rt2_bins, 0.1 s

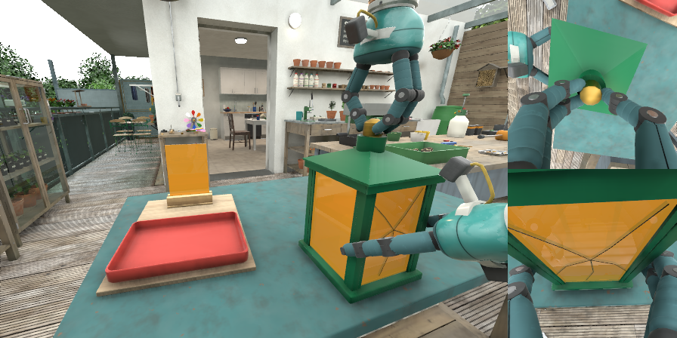R 542 0 86, 55 61 -58, 75 -67 1, 126, tips 0 -79 143, 12 73 146, -12 70 147. L 582 49 255, 1 1 -100, 53 85 1, 17, tips 0 18 144, 12 -16 146, -12 -16 146. Base. Head 29 16. Camera 190 45 279, 84 46 -28, 48 -88 0

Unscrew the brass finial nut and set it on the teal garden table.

0 128 128 128 128 128 128 15 128 128 128 128 128 128 128 128 128 128 128 128 128 128 172 251 128 129 129 128 128 128 128 128 128 128 128 128 128 128
